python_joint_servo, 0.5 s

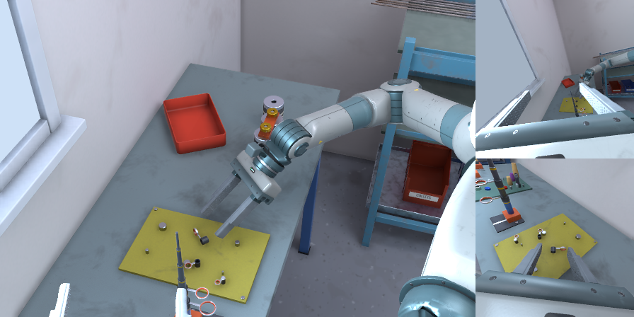R joints 59 43 -70 118 -121 50 13, 604 -38 66, 38 65 -66, 87 -50 0, 66. L joints 21 61 49 118 -58 87 -18, 412 428 480, 61 -78 -17, -80 -58 -17, 128. Torso joints 613. Base. Camera 69 715 1097, 39 -63 -67, -85 -53 0
right.servo_j([1.023, 0.757, -1.230, 2.066, -2.107, 0.866, 0.223])
right.gripper.move(0.066)
left.servo_j([0.364, 1.066, 0.855, 2.059, -1.006, 1.513, -0.322])
left.gripper.move(0.128)
torso.move(0.613)
base.move(0.000, 0.000, 0.000)

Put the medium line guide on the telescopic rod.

right.servo_j([1.284, 0.550, -1.351, 1.890, -1.888, 1.296, 0.238])
left.servo_j([0.364, 1.066, 0.855, 2.059, -1.005, 1.513, -0.322])
base.move(0.000, 0.000, -0.001)
